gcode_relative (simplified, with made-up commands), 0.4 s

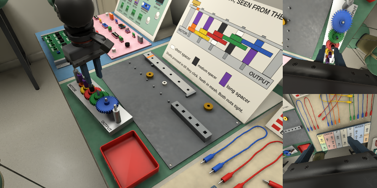R 658 -479 283, 0 0 -100, 0 -100 0, 110. L 523 59 100, 0 0 -100, -98 -21 0, 28. Camera 421 -437 485, 34 63 -70, 86 -51 -4

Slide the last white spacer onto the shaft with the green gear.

T1 G91 G1 X1.3 Y0.0 Z-0.8
T2 G91 G1 X53.8 Y-14.0 Z-8.7 A-0.4 B0.1 C10.2 S28.2
